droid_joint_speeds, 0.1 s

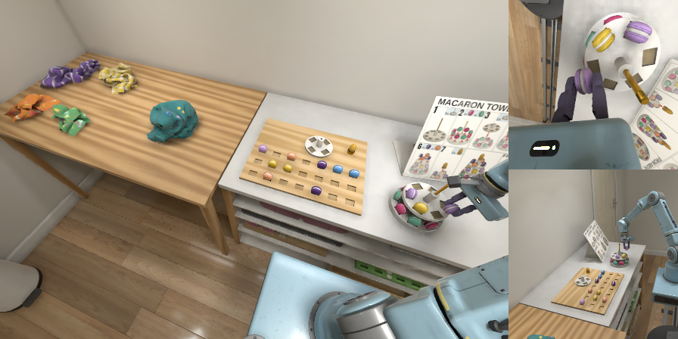R joints 52 39 28 104 -29 64 24, 462 -233 145, -13 23 -96, 88 48 -1, 24. Torso joints 535. Base. Camera 8 209 712, 54 20 -82, 34 -94 0

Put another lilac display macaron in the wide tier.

[-0.06, 0.10, -0.04, -0.05, -0.01, -0.07, 0.05, 0.75, 0.000, 0.000, 0.000, 0.00]
